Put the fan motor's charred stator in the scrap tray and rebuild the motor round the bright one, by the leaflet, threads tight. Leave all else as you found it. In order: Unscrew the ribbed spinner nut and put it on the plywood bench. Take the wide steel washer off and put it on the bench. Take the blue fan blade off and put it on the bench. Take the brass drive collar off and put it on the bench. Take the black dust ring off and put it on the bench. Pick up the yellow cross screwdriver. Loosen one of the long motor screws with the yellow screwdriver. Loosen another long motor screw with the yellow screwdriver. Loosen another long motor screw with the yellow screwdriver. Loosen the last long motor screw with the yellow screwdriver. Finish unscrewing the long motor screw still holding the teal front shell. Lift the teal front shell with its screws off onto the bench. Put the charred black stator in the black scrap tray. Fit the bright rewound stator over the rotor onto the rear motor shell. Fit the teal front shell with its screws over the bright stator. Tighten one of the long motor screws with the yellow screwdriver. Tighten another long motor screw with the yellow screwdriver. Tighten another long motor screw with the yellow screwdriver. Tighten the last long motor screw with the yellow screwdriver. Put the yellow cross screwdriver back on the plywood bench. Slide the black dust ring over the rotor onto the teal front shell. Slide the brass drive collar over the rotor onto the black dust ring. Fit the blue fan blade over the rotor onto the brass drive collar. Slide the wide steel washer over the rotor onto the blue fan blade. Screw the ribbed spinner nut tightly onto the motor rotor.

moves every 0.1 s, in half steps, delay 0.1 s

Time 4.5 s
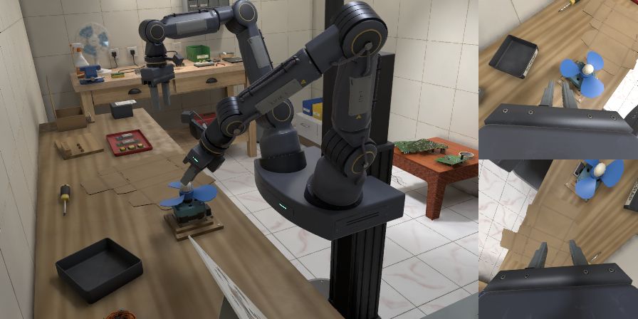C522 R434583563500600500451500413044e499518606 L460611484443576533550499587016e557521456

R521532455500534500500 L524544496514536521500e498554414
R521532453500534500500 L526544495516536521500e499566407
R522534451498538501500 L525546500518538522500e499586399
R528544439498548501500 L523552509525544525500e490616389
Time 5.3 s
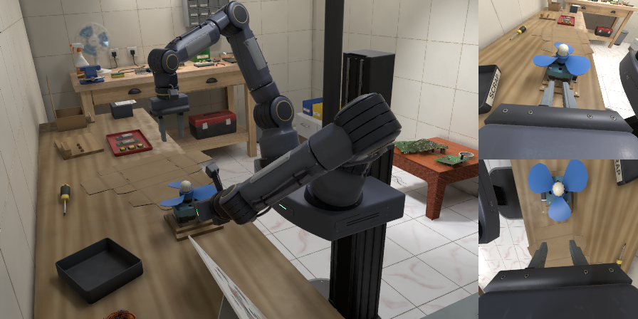C522 R445603535500600500406500465044e490519595 L467630487457541580588500547016e552559420

R535556421498562499500 L502504508
R534554423498560501500
R530548432500552500500 L502498501500500500500
R524536450500540500500
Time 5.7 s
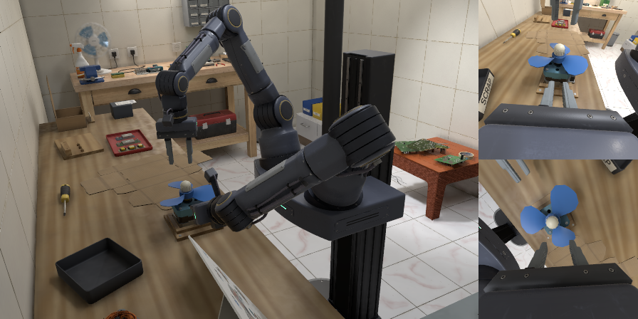C522 R452615519500600501400500508044e486521580 L467631488458540582589500545016e551560420

R515522469498526501500
R507508488 L501498502
hold
hold
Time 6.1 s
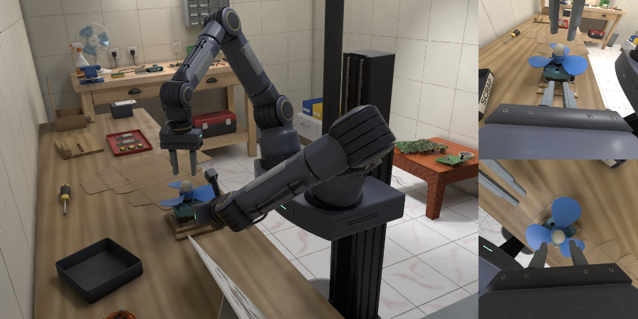C522 R454618514500600500402500519044e485522576 L467631488458540582589500545016e551560420

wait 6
R501498504 L501498504
hold
hold
hold
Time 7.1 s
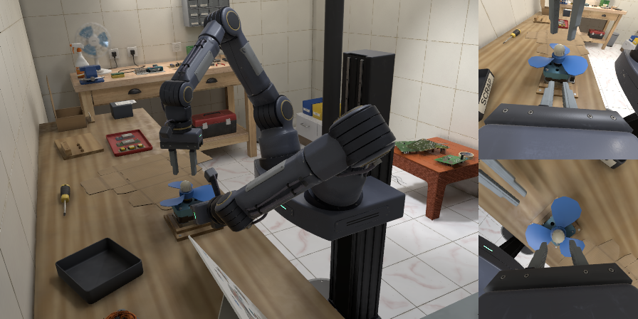C522 R454618515500600500402500519044e485521577 L467631488458540582589500545016e551560420

R500516500500502500500 L496498509
R499532496 L491498521500502500500
R499538496 L484500533500504500500
R502536499 L478502543
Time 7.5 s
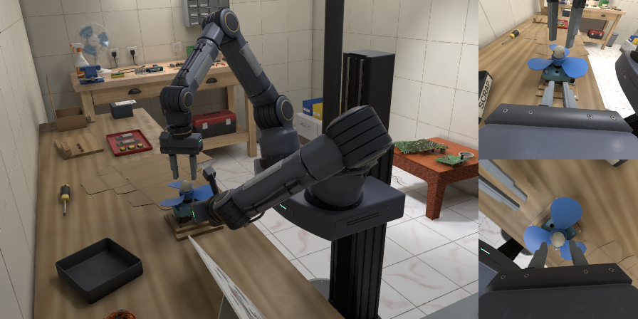C522 R454623514500600500402500520044e483523574 L465631492460540582590500544016e547561420

R502530501 L475502548498502501500
R501522502e500502484 L477500547498504501500
R501512502 L481500538
L488500524
